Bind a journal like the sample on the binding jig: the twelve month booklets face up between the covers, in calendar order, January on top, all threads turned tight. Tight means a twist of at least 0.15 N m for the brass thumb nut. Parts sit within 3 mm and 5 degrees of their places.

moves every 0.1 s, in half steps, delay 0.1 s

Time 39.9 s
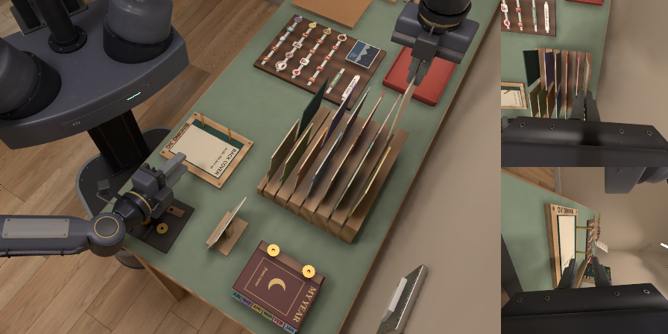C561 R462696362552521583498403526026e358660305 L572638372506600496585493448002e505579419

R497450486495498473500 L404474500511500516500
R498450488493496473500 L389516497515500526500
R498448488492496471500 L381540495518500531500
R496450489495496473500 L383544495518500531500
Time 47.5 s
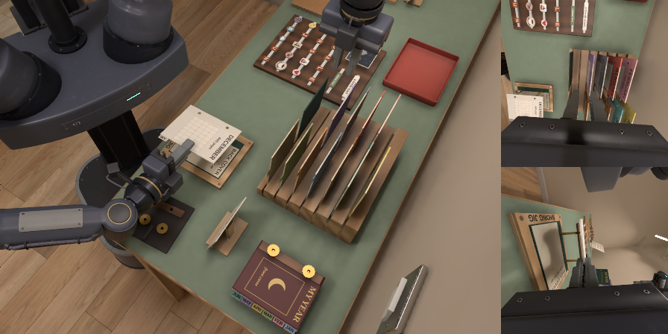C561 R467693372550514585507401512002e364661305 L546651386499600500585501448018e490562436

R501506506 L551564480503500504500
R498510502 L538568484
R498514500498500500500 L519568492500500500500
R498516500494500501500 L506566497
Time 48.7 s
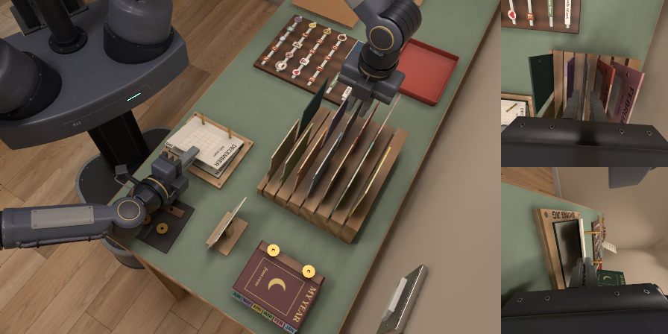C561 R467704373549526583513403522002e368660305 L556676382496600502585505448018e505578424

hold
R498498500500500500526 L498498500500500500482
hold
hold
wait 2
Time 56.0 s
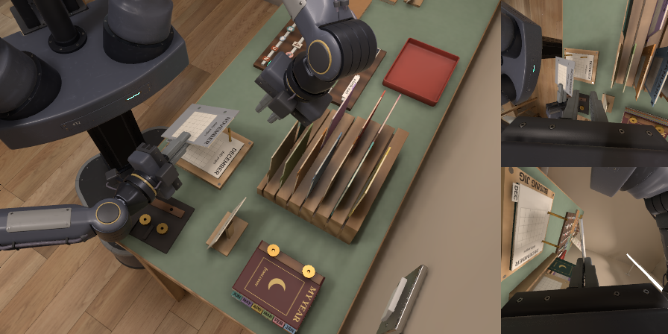C561 R467681368553507585470408526002e359665307 L508649360463590522577543453018e494572411

R495520507514502538500 L560490492479500465500
R495522507516502538500 L560490492479500465500
R495524507515502534500 L558488493479500465500
R495534505511502524500 L547488493482500471500
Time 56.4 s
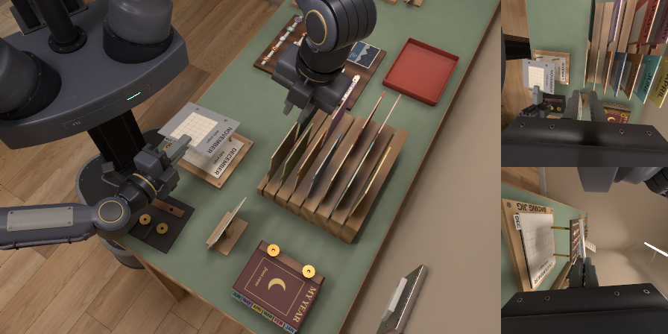C561 R466686370552512584497401516002e361659304 L521647358487599508584515448018e491567417

R497542505505502517500e507516505 L536490495486500478500
R496532503e503518506 L518496497
R498512500500500502500 L506498499497500496500
hold
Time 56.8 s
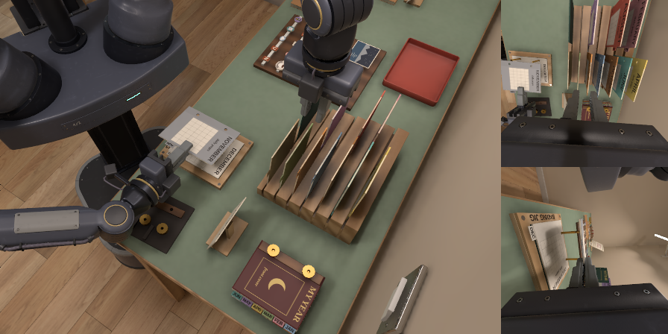C561 R465693370552514584507401512002e362661305 L527646356499600500585500448018e489564421

L498498502
hold
hold
L496498503
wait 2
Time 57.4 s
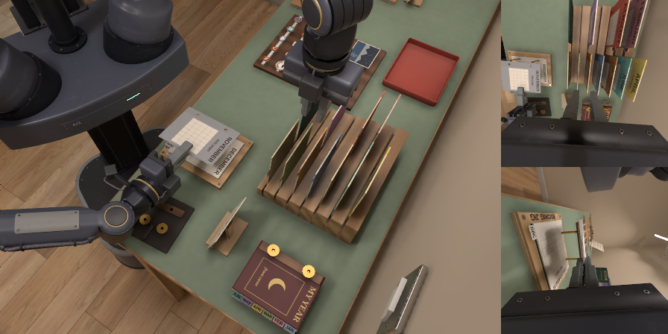C561 R465693370551514585507401512002e362661305 L527646356500600500585500448018e489564421

hold
R504502509 L515512493
R508504519 L537528482502500502500
R509504517 L556542475503500504500
R506502511500498500500 L564550471503500506500
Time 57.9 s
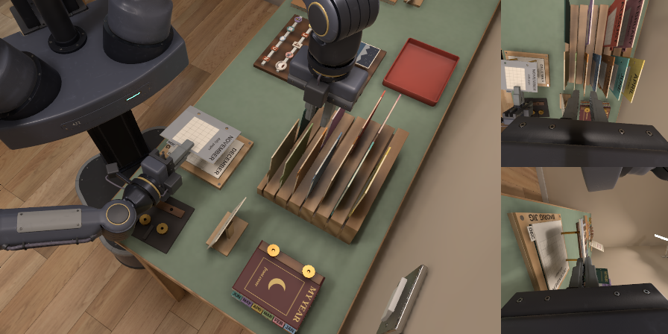C561 R466693372551514585507401512002e364661305 L531649355499600500585501448018e491567418

R501506506 L560558474
R499510504 L549562480502500502500
R498512502498500502500 L529566490
R498514500494500503500 L509566496500500500500
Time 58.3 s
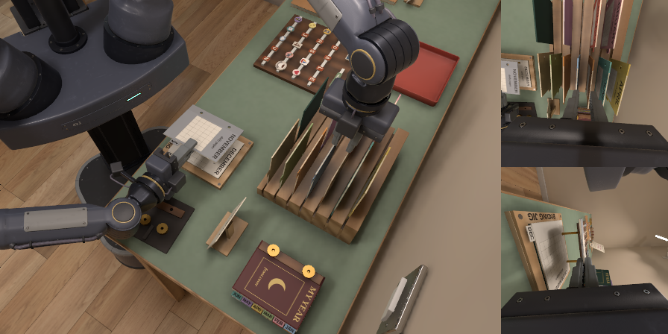C561 R467695373551514585507401512002e365662306 L543661349496600502585505448018e500579408

R498518502493500504500 L498558502
R498520502493500504500 L494544503e504514487
R500522502493500504500 L496524503
R500522500493500505500 L496508501
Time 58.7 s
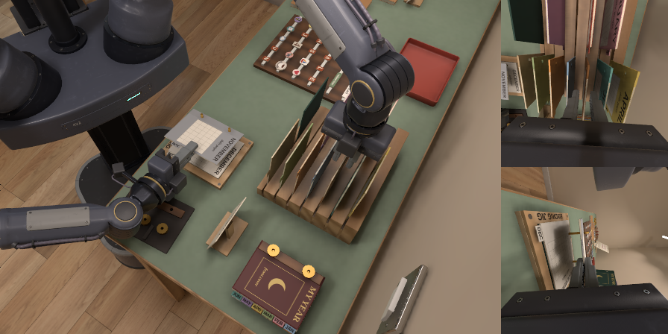C561 R467699373550519584510402516002e366661305 L545673349496600503585505448018e503584405

R498522502493500505500
R498520502493500504500
hold
L498498500
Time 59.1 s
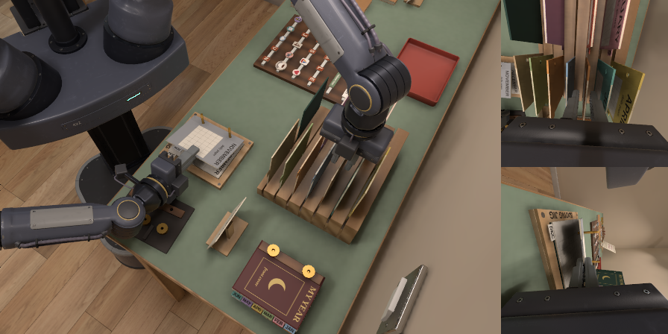C561 R468703373549525583513403522002e368660305 L545674349496600502585505448018e502584404

R498500502
R498500502500500500526 L498498500500500500482
hold
hold
hold
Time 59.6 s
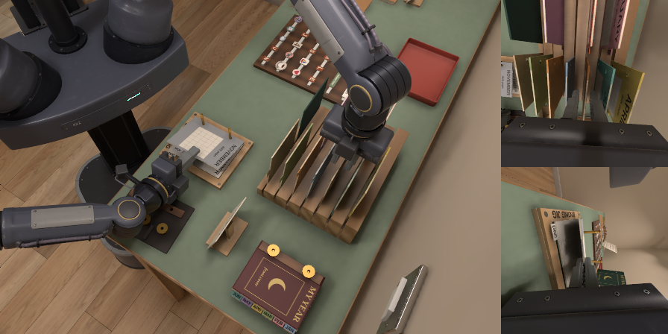C561 R468704373549526583513403522002e369659305 L545674348496600503585505448018e502585404

hold
hold
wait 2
R490496490 L498480502
R477492466 L498450502
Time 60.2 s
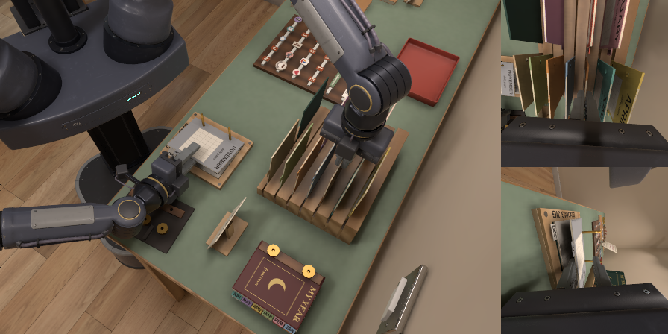C561 R468704373549526583513403522028e369659305 L545674348496600502585505448002e502585404

R470478451497500494497 L498414500498500498500
R472462450495498485497 L498392500
R481448465493496473497 L498382502500500498500
R491442475491496467500 L498382502500500498500
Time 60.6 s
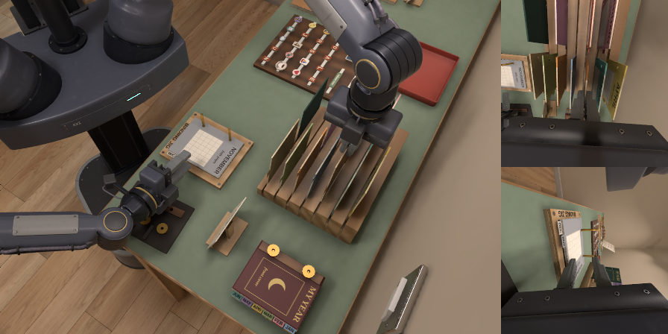C561 R463700365550525583508403524027e362656304 L545659348497600501585503448002e500579407

R497440482493496465500 L481396506503500504500
R497440486493496465500e477516507 L452420516509500513500
R497440484491496465500e479518508 L421458526514500522500
R497440486491496465500 L402508531518500529500
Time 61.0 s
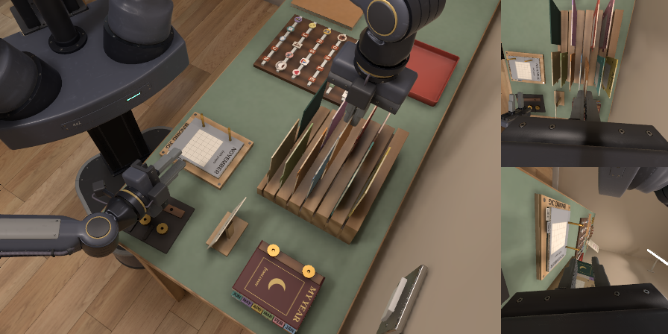C561 R462688360553517583484406529025e355658304 L540638350494600504585507448002e495574409

R497440486491496465500 L391542536521500535500
R497438486493496465500 L389554536521500537500
R497438484493496465500 L389554536521498537500
R497442484491496465500 L391552536521498535500
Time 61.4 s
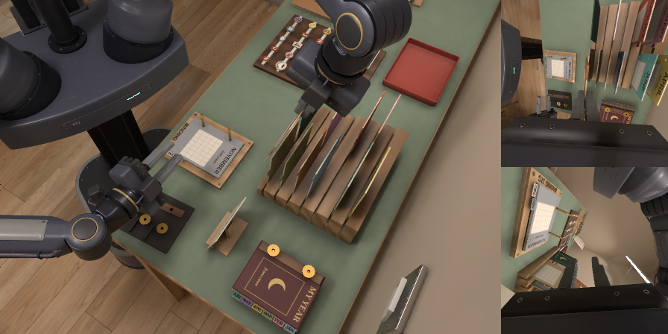C561 R461675357554508584460415534025e352660305 L519643356471594517580534451002e494572411

R495448487492496469500 L391552536521500535500
R496458493495496476500 L395550535521500535500
R499472496497498484500 L404546531518500531500
L423534523515500524500
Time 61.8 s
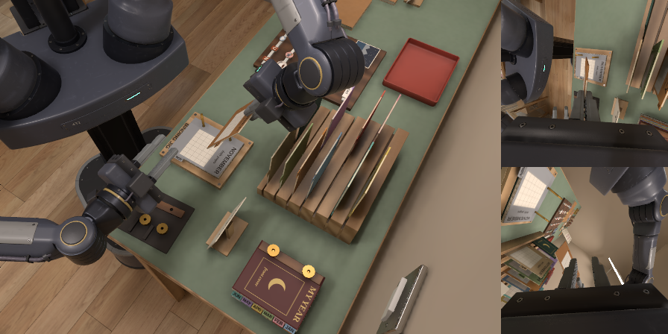C561 R461665354552501585442427537025e352661306 L497654363449581531569559458002e495574409

R498496500 L450520516509500517500
L475508509
hold
hold
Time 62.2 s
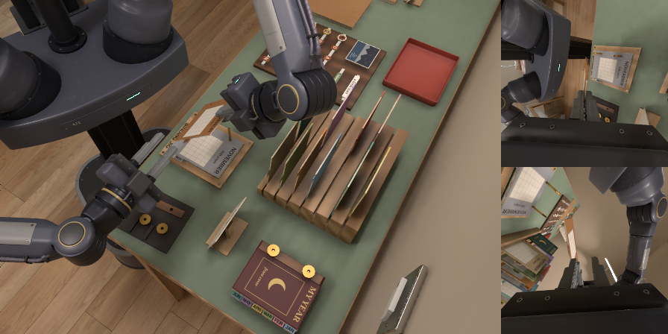C561 R461663353552500585440430537025e352662306 L485659366440571536560571463002e496576407

hold
hold
hold
L500500502
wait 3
R519514504
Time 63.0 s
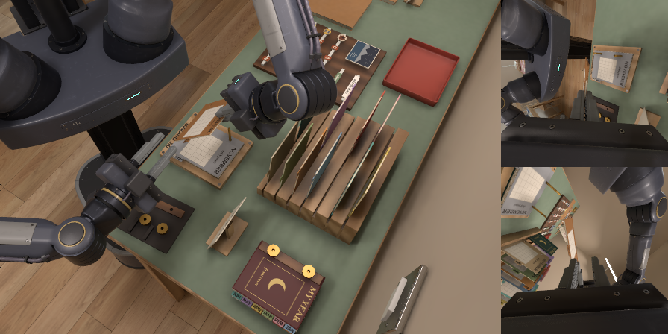C561 R461663353552500585440429537025e352662306 L486660366440571536561570463002e496576407

R538528509
R548528527
R545518542
R536508548e538514505
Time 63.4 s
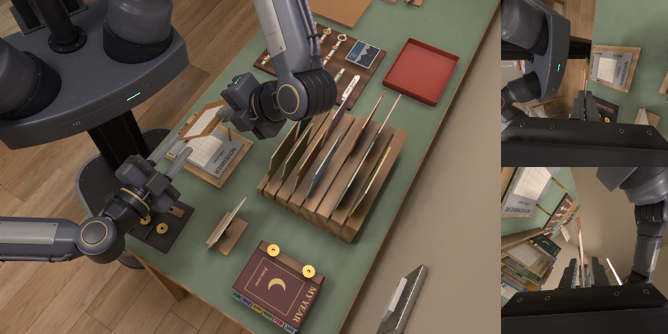C561 R468668357552500585439429537025e358664306 L486660366440571536561570463002e496576407

R525502542e530516506
R511498524e515508503
R504498509 L500498500
hold
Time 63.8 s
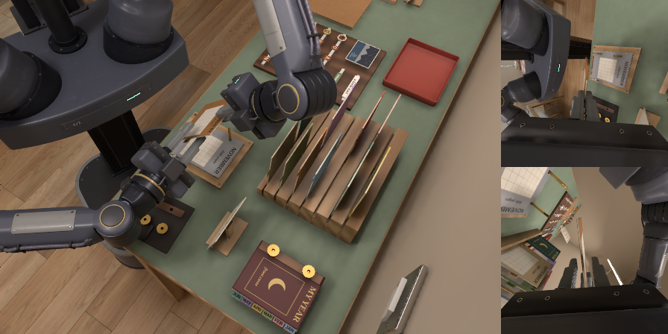C561 R473669364552500585440429537025e364667307 L486660366440571536561570463002e496576407

R498498500500500500475
hold
hold
hold
hold
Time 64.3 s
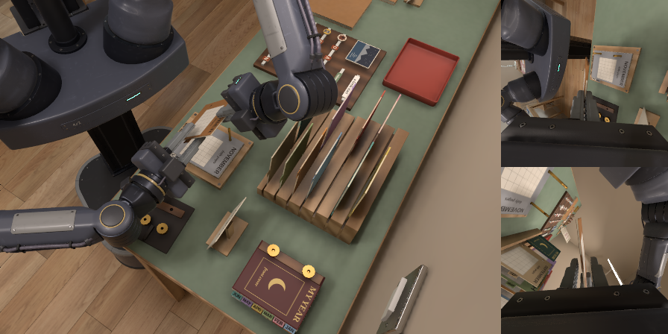C561 R473669364552500585440429537014e364666307 L486660366440571536561570463002e496576407

hold
L498500502500500498516
hold
hold
R498498502
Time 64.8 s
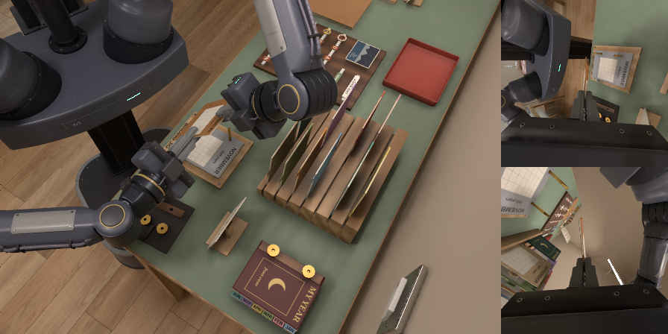C561 R473669364552500585440429537002e364666307 L486659366440571536560571463004e497576407

hold
hold
R496504503 L502494500
R480522512 L518476488
R464542523501500504500 L537456479500500498500
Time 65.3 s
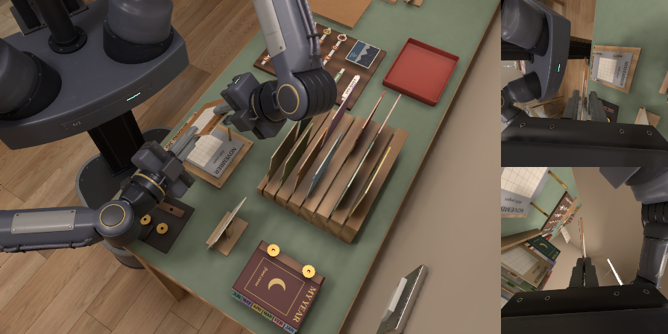C561 R473669364552500585440429537002e364667307 L486659366440571536561570463018e496576407

R468542523507502517500 L542454484494500489500
R482532514512502530500 L538464495486500478500
R491526508516502538500 L532476506480500469500
R495522507516502538500 L525488513479500467500
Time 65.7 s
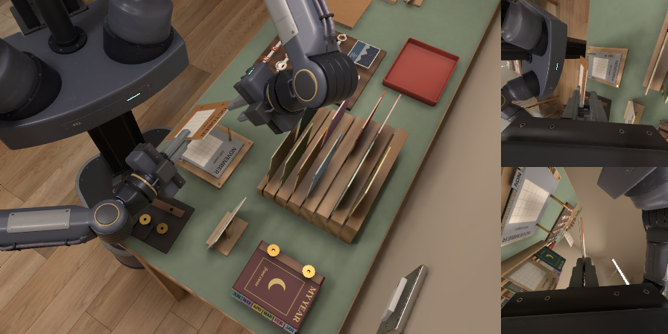C561 R467677367553502585449421534002e359668308 L494651363446577533566563459018e495574409

R495520507516502538500 L523490516479500465500
R495520507514502538500 L523490514479500465500
R495522507514502538500 L521490514479500465500
R495522507516504538500 L521490514479500465500
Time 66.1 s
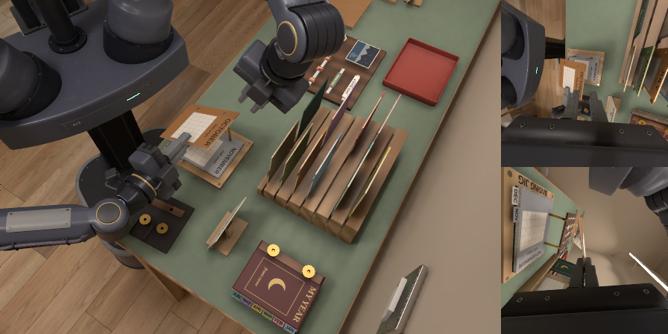C561 R467682368553508585473407525002e360662306 L499649365466592520578539452018e489564420

R495522507515504536500 L521490514479500465500
R493524507515502536500 L521488514479500465500
R495534505511502526500 L519490513482500471500
R496542503505502517500 L514492507488500480500
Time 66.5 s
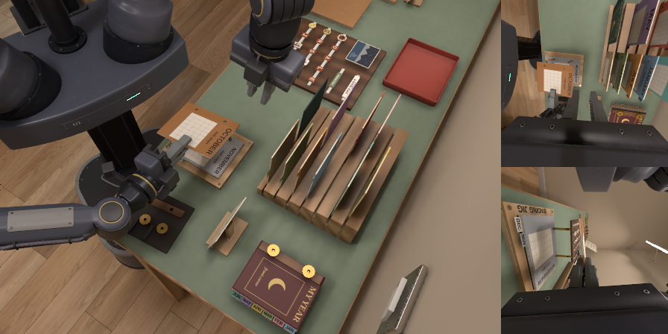C561 R466687370552512585499401515002e362657304 L504647368490599506585511448018e482558432

R498530502 L507494503494500489500
R498510502500500502500 L500496502
hold
hold
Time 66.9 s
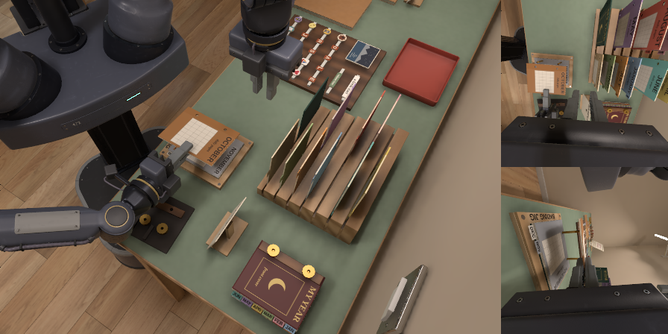C561 R466693370551514585507401512002e363659304 L506646369500600500585500448018e479556436

hold
hold
R506502509e505514505 L512522498500500502500
R512504518e511516506 L525546493501500504500
R512504518 L540570486503500504500
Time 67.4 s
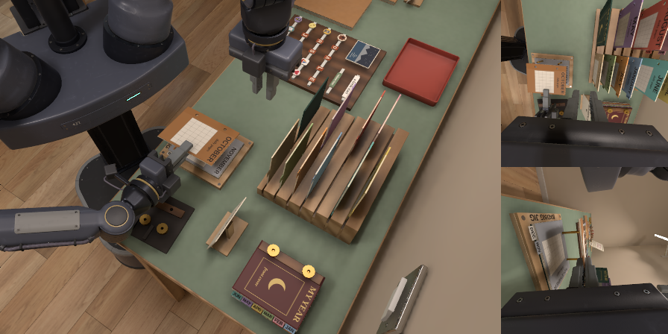C561 R466693371551514585507401512002e363659305 L507647369500600500585500448018e480556435

R506504511 L544578483503500504500
R501506506 L538582488503500504500
R499510504 L531580492501498504500
R498514502498500500500 L517578495
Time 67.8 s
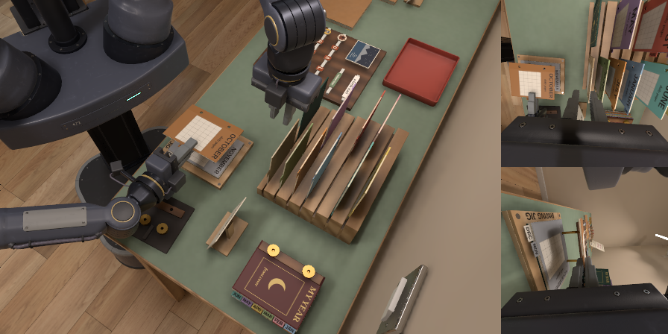C561 R468694373551514585507401512002e365661305 L515664366497600502585504448018e488563424

R498516502494500503500 L506572499500500500500
R498516502493500504500 L496562503
R498516502493500504500 L494548503
R498518502493500504500 L496526503
